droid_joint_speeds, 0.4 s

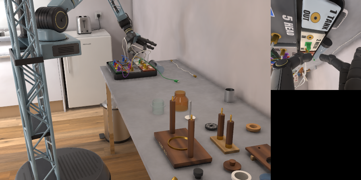R joints -37 58 -1 84 -41 59 65, 733 291 113, 19 -58 -79, 98 4 20, 20, tips 0 -23 158, 30 125 157, 0 20 160, -30 125 157. Torso joints 576. Base. Camera -250 -1659 599, 41 85 -33, 90 -44 -3

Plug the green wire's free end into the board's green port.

[0.47, -0.32, 0.28, 0.19, -0.08, -0.56, -0.99, 0.87, 0.000, 0.000, 0.000, 0.000, 0.000, 0.000, 0.000, 0.000, 0.000, 0.000, 0.000, 0.000, -0.001, 0.000, 0.000, 0.000]
